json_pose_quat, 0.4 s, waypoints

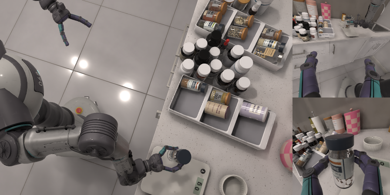R 404 -401 139, 96 -17 -22, -21 -97 -15, 39, tips 0 -25 96, 8 26 97, -8 26 97. L 286 98 216, 29 -86 -42, -92 -37 10, 83, tips 0 50 96, 8 -49 97, -8 -49 97. Camera 305 -364 981, 11 21 -97, 90 -45 0
{"right": {"position": [0.404, -0.401, 0.139], "rotation": [0.006, 0.771, -0.129, 0.624], "gripper": 0.039, "thumb": [0.000, -0.025, 0.096], "index": [0.008, 0.026, 0.097], "middle": [-0.008, 0.026, 0.097]}, "left": {"position": [0.286, 0.098, 0.216], "rotation": [0.337, 0.712, -0.450, 0.420], "gripper": 0.083, "thumb": [0.000, 0.050, 0.096], "index": [0.008, -0.049, 0.097], "middle": [-0.008, -0.049, 0.097]}}

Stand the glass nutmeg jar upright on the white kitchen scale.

{"right": {"position": [0.359, -0.449, 0.109], "rotation": [0.058, 0.714, -0.067, 0.694], "gripper": 0.025, "thumb": [0.000, 0.000, 0.086], "index": [0.008, 0.004, 0.091], "middle": [-0.008, 0.003, 0.091]}}
